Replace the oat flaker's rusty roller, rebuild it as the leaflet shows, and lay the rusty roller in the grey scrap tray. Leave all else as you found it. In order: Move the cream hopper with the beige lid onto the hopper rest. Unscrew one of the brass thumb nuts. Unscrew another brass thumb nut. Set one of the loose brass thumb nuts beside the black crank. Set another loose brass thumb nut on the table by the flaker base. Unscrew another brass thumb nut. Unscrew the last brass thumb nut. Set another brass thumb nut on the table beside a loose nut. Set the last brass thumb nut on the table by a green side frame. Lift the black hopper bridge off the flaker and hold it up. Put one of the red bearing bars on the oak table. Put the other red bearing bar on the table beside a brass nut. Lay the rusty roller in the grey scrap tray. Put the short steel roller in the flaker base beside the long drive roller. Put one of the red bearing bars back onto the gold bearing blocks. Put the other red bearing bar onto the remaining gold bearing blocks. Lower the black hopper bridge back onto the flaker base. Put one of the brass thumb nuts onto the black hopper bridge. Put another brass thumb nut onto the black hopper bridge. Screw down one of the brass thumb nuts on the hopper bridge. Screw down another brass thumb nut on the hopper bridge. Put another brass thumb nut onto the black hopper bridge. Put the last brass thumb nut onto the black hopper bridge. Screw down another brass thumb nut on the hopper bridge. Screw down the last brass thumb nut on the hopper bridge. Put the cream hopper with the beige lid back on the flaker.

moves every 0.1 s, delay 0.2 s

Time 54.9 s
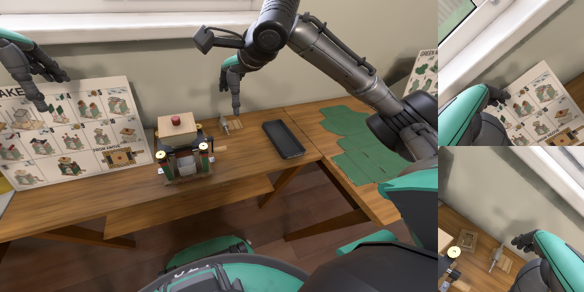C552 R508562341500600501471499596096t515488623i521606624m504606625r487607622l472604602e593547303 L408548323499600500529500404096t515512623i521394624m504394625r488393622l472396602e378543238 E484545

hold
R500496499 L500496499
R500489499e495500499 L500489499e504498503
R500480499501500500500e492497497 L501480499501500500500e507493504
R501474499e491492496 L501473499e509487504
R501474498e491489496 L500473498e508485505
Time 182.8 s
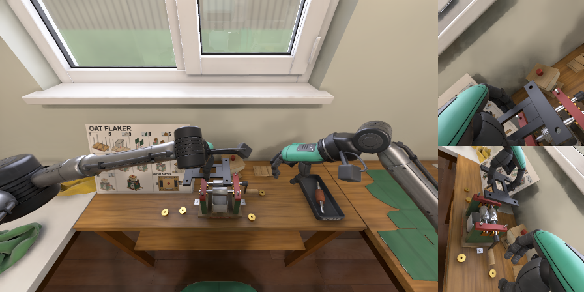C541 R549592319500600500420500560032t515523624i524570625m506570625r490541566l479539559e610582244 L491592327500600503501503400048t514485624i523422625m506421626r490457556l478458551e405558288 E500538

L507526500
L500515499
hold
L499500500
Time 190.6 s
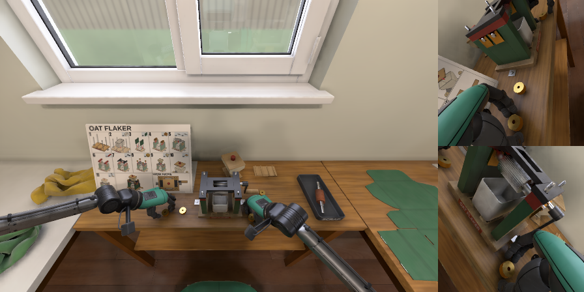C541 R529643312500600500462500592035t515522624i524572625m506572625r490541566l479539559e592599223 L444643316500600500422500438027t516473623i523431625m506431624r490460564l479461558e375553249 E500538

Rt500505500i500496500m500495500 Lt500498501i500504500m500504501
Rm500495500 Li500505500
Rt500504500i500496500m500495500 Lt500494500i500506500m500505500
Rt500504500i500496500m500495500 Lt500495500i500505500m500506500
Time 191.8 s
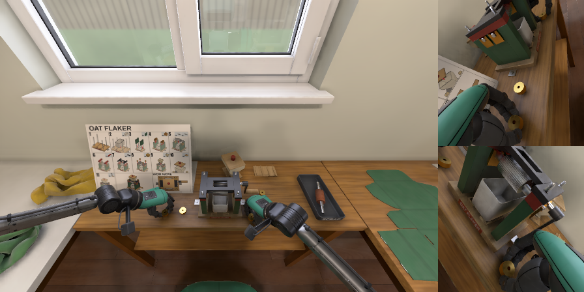C541 R529643312500600500462500592018t515530624i524564626m506561625r490541565l479539558e592599223 L444643316500600500422500438017t515470624i524437626m506439625r490460564l478461558e375553249 E500538

R500488500t502518494r500500497l501501497 L500488500
R501476500500499500500i498489497r500500497 L501476500r500500497
R505466500500495500500r500500497l500500498 L507466500r500499497l500500498
R508459501500490500500r500500497l500500498 L514460500
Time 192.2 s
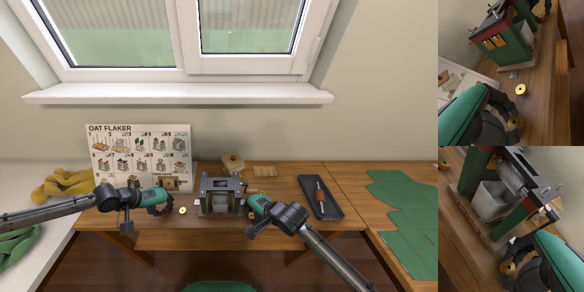C541 R529640311500600500462500592016t515531624i525564625m506561625r490540561l479540555e592599223 L444639316500600501422500438016t515469624i524437626m506439625r490460561l479460555e375552249 E500538

R504453509499487500500 L524457501r500499497l500500498
R497451520499486501500 L532456501e503494513
R490452528500485501500r499501498l500501499 L538458502e505497520
R484455532500485500500 L540460503t503480493r500499499l500499499e509501526
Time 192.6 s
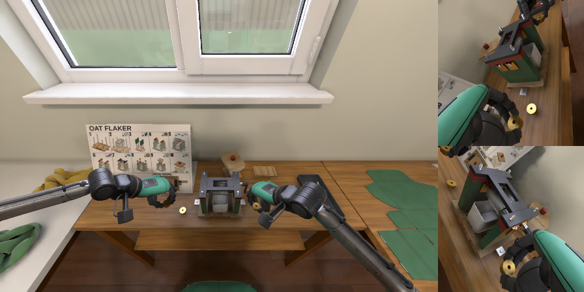C541 R531622314500600500449500586016t515531624i524564625m506560625r491540558l479540553e598595230 L452622316500600501422501438016t515469624i524437626m505439625r490459558l479460553e373548248 E500538

R479459535500485500500 L542462502e513506530
R475464537499485501500m500492496r500501499l500501499 L543464501e516505534
R471476536500486501500 L545472501r499499499l500499499
R471488533500487501500 L542482501
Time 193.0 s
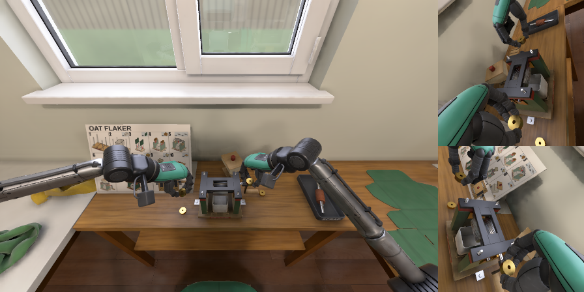C541 R524604327501600500431500572016t515531624i524564625m506560625r490541557l479541552e594594253 L469606317500600500422500438016t515469624i524437626m505439625r490458557l478459552e377548258 E500538

R481502521500492501500t501518494m500492497r500501499 L527496501
R493511508 L510508500
R499510499 L501509498
hold
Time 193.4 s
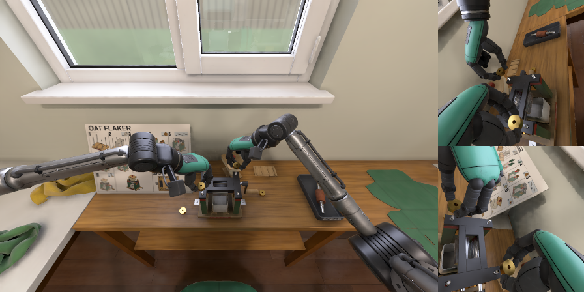C541 R514601338500600499420501561016t515531624i524564625m506561625r490542556l478542551e584590269 L483600317500600500422500438016t515469624i524437626m505439625r490458556l478458551e385551271 E500538

hold
R500500501501500500500
hold
L500501500
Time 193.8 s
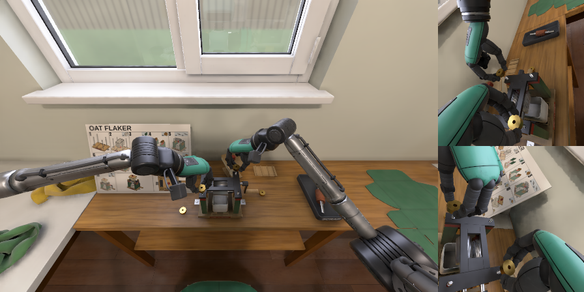C541 R514602338500600500421500561016t515531624i524564625m506561625r490542556l478542551e584591269 L483602317500600500422500438016t515469624i524437626m505439625r490458556l478458551e385552271 E500538

R501502499 L500502501
R501504499 L500504501
R501505500 L499505501
R501506500 L499505501
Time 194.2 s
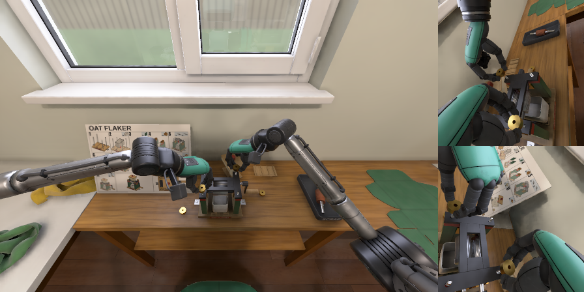C541 R514603338500600500421500561016t515531624i524564625m506561625r490542556l478542551e584591268 L483603318500600500422500438016t515469624i524437626m505439625r490458556l478458551e385552271 E500538

R500506500 L500505501
R500505500 L501506500
R500505500 L501505500
R500507499 L500507500
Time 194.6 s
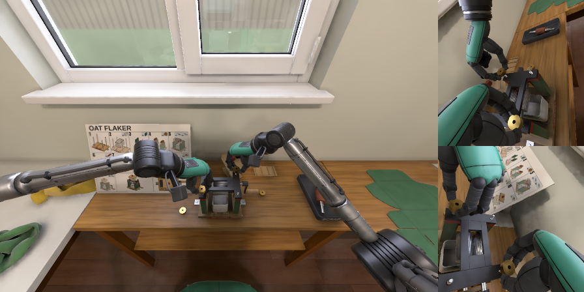C541 R514606339500600500421500561016t515531624i524564625m506561625r490542556l478542551e584592267 L483605318500600500422500438016t515469624i524437626m505439625r490458556l478458551e386553271 E500538

R500497501 L500499500t503480494i498512496m500507498r500499500
R500494501
hold
hold
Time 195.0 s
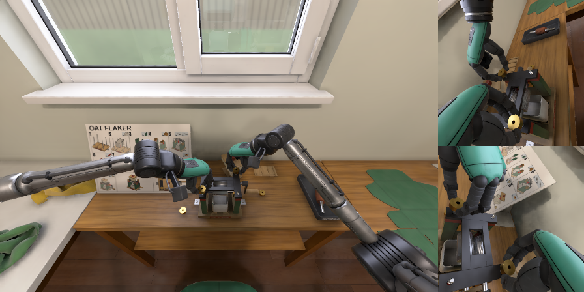C541 R514606339500600500421500561016t515531624i524564625m506561625r490542556l478542551e584592267 L483605318500600500422500438016t515469624i524437626m505439625r490457556l478458551e386553271 E500538

hold
hold
R501498500 L500499500
R501497500 L500497500
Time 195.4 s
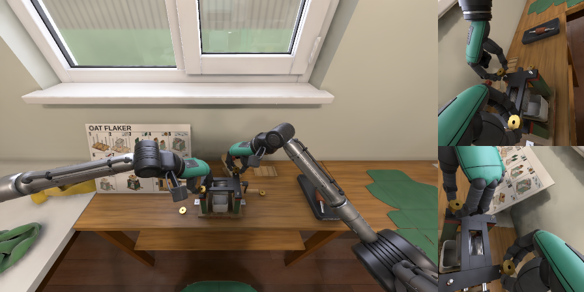C541 R514606339500600500421500561016t514531624i524564625m506561625r490542556l478542551e584592267 L483605318500600500422500438016t515469624i524437626m506439625r490457556l478458551e386553271 E500538

R500496500 L500496499
R500497499
R500500499 L500501498
R500503499t503518494i498488496m500491496r500501500 L500504499
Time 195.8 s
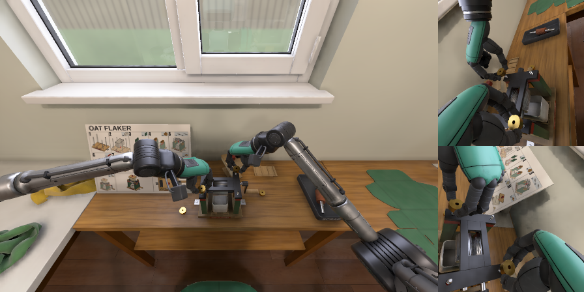C541 R514605339500600500421500561016t514531624i524564625m506561625r490542556l478542551e584592267 L483604318500600500422500438016t515469624i524437626m506439625r490457556l478458551e386553271 E500538

R500505500 L500505499
R500506500 L500505500
R500506500 L500506500
R500505499 L500505499
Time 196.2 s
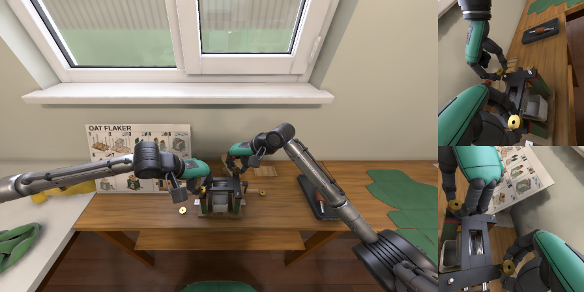C541 R514606338500600500421500561016t515531624i524564625m506561625r490543556l478542551e585592267 L483606318500600500422500438016t515469624i524437626m506439625r490457556l478458551e386554271 E500538

R500503499 L500503499
hold
hold
Rt501513497i498492498m500494498 Lt502486496i498509497m500506498
Rt500504499i500498499m500498499 Lt501496499i500503499m500502499
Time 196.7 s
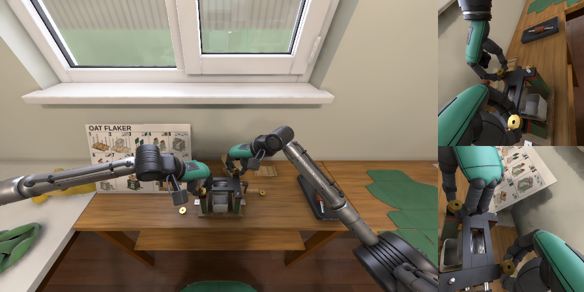C541 R514608338500600500421500561018t515530624i524565625m506561625r490543556l478542551e585592266 L483608318501600501422501438017t515470624i524436626m506439625r490457556l478458551e386554271 E500538

Rt500499500i500501500m500501500 Lt500501500i500499500m500499500
Rt500499500i500501500m500501500 Lt500501500i500499500m500499500
Rt500498500i500502500m500502500 Lt500502500i500498500m500498500
Rt500498500i500502500m500502500 Lt500502500i500498500m500498500
Rt500497500i500502500m500503500 Lt500504500i500496500m500494500r500501502l500501501
Rt500499500 Lt500503500i500497500m500494500r500502504l500502504
Ri500499500m500501500 Li500499500m501497500r500503505l501503504
Rt500499500i500499500m500503500r500500503l500499501 Lr500501506l501501505
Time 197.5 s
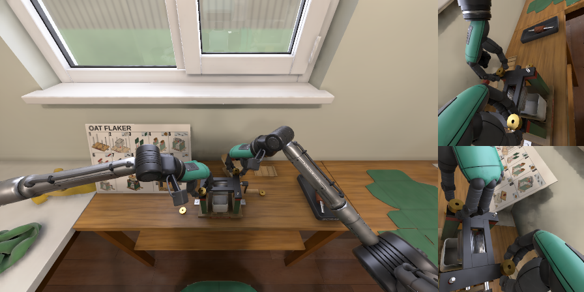C541 R514608338500600500421500561023t515528624i524568625m506564625r490543556l478542551e585593266 L483608317500600500422500438024t514473624i524433626m506435626r490457556l478458551e386554271 E500538

R498499501r500498506l501498505 L499499499t501500500
R491499504r500499504l500499504 L493499494r500500504l500500503
R483499505r500498505l500499503 L489500486l501501502
R480499501r500498503l500500502 L495500477r500500502l500500502
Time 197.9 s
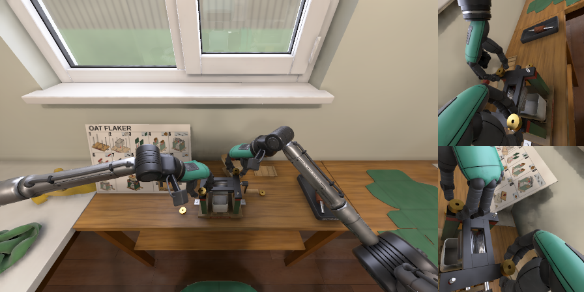C541 R514608338500600500421500561026t515527624i524567625m506567625r490543559l478540553e585593266 L483608317500600500422500438028t515475624i524432626m506432626r490459563l478460556e386554271 E500538

R484499492t502507499r500498503 L505501476i499507499m500506498
R500499477t504514499r500500502l500500502 L515502498i499506499m500514497r500500501l500500501
R518499471t504516499 L519501524i500501499m499516496
R526500491t501507499l500500502 L511500531m499511497
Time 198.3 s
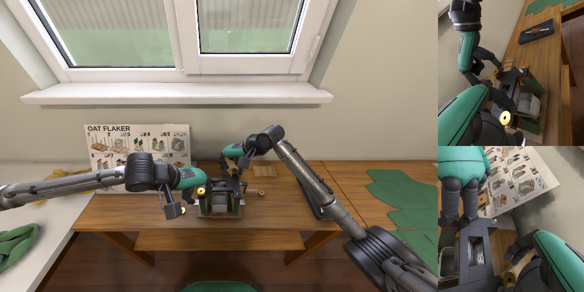C541 R508608338500600500421500561038t512515625i524567625m506568625r490540564l478540556e580593268 L482608310500600501422501438034t515475624i524431626m507421628r490459565l478461559e382554267 E500538

R527500514t500499500r500500501 L499500525i500499500m500503499
R529500524l501500501 L494500522t497496499m500497501
R526502524m497488498 L491500520t493492499
R502503524i496493499m498484497l501499501 L480500505t494489498m500496501e486490486
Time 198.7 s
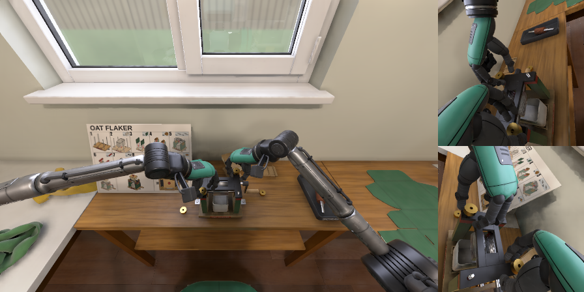C541 R516607334499600500420499560029t516529624i524567625m509579627r490540565l478540558e588593264 L487608320500600500422500438031t520481625i524432625m506437624r490460566l478461559e389556275 E500538

R477503518i495484498m500494498 L471500487t498494499
R469499502m500500499 L485500474t501499500
R476497489i500499499m501502500 L505499470t502502500
R480499487i500502500m500502501 L515500467499501500500
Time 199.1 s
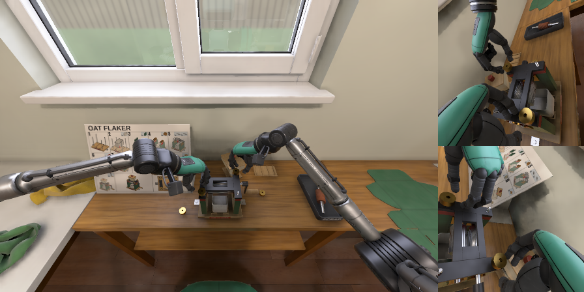C542 R515608342500600499420500561026t515526624i524568625m506565625r490540566l479539559e583591267 L478608321500600500422500438025t513473624i524432625m506432625r490460566l478461559e383553268 E500538

R484499485t508506500 L519501468t501501500i502510498
R500498473t512513500 L523501491i500516498
R516498468t513518499 L521501518i500507499m501514497
R525499490t505509499 L509499529i500501500m501509498
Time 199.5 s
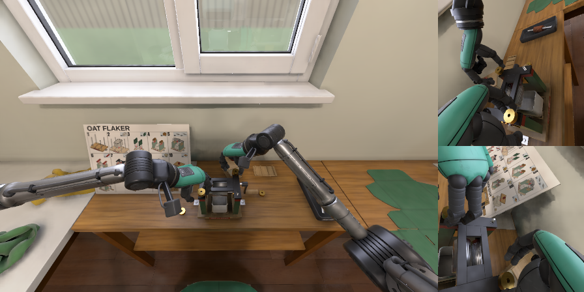C542 R508608338500600500421500561040t506513624i523567625m506568625r490540566l479539560e581592268 L481607311500600501422501437035t515474624i524428626m505420627r490460566l478461559e382554266 E500538

R526501514t499501500 L498500525i500498501m500502500
R529501526t497497500 L495500523m500499501
R527502526m497489497 L493501520t494494499
R504503524m498485496 L481500504t495491499
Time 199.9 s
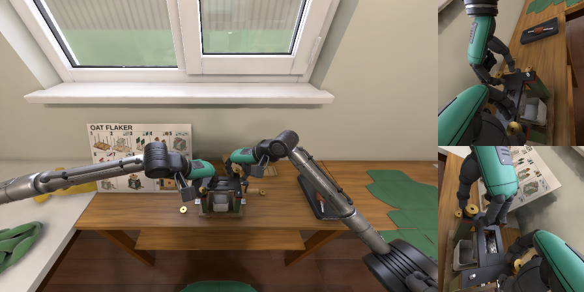C541 R516607334499600501420499560029t518529624i523568625m509578627r490540566l479539560e589593264 L487608320500600500421500438030t520480625i524434625m507435625r490460566l478461559e389556275 E500538

R477503516i497485499m500495499 L471500486t499495500m500499500e476487471
R468499501m500500501 L484499474t501499500e483490479
R474498490i500499500 L504499470
R480500488m500502500 L515501467t501501500i501502499
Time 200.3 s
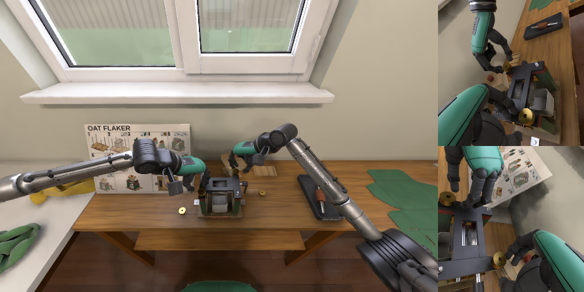C541 R515608342499600499420500561026t515526624i523568625m506565624r490540566l479539560e584591267 L478608321500600500422500438025t514473624i524433626m506433626r490460566l478461559e383553268 E500538

R485499485t509507500 L520501467i502510498
R501499473t513514500i500501500 L523501491t500501500i500516497
R516499467t514518500 L521501517i500507499m502514497
R524499489t505509499 L509500529i500501500m501509497
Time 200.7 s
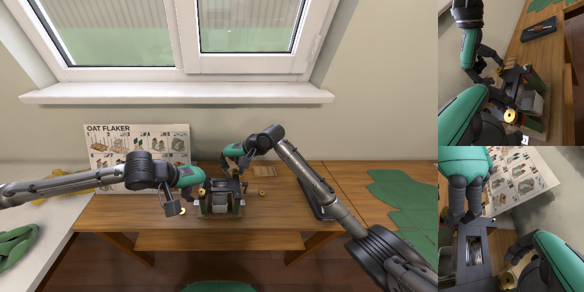C542 R508608338501600500421501561039t506513624i523567625m506568625r490540566l479539560e581592268 L481608311500600501422501437034t515474624i524428626m504420628r490460566l478461559e382554266 E500538

R525500515t499500500 L498500525i500498501m500502499
R529501527t497497500 L495500523m500499501
R527502526m498489498 L493500520t495494499
R504502523t498498500m498485497e488499513 L481500504t496491499
